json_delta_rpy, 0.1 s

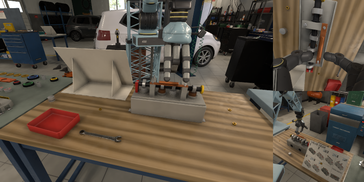R 734 -74 216, 0 0 -100, 95 -30 0, 24, tips 0 -25 158, 30 125 157, 0 22 160, -30 125 157. Base. Camera 1221 -312 394, -87 16 -47, 18 98 0

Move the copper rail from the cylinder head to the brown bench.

{"arm": {"position": {"x": 2.0, "y": -1.5, "z": -3.0}, "rotation": {"roll": 0.1, "pitch": 0.3, "yaw": -1.3}}}
